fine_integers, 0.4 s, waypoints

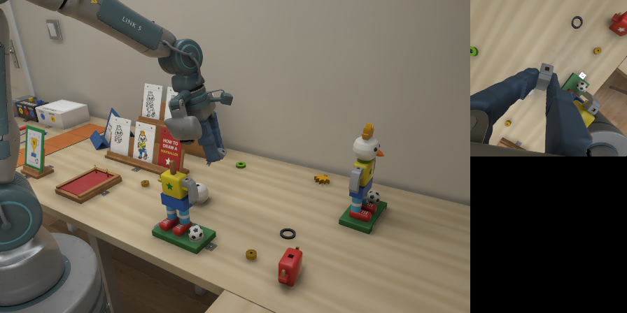R 475 101 935, 23 -7 -97, -56 -83 -7, 19. Camera 258 -709 1329, 29 86 -43, 94 -33 -3
47535,10124,93485,29790,-9186,3759,1884

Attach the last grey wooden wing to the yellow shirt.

35477,11004,97057,25933,-11110,7942,1045
